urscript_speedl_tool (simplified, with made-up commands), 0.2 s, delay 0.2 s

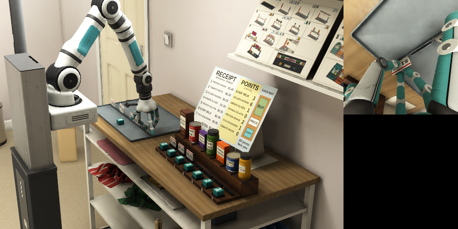R -111 952 2306, 9 99 5, 86 -11 49, 17, tips 0 -17 147, 113 -36 129, 10 13 146, -10 14 147, -113 -37 129. Base. Camera 1003, 0 36 93, 100 0 0

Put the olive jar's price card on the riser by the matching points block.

speedl(in_tool([0.000, 0.000, 0.000, 0.00, 0.00, 0.00]), a=5)
rq_move(234)
set_thumb([0.000, 0.018, 0.000])
set_index([0.000, 0.000, 0.000])
set_middle([-0.011, -0.013, 0.000])
set_ring([0.009, -0.015, 0.004])
set_little([0.000, 0.000, 0.000])
set_base([0.000, 0.000, 0.00])
